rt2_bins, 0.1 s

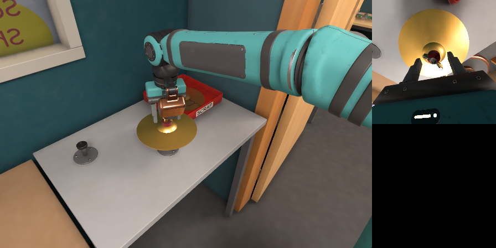R 632 -245 141, 0 0 -100, -74 -67 0, 64. Camera 329 241 587, 33 -69 -64, -89 -45 2

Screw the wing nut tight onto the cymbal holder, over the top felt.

0 128 128 128 128 128 128 106
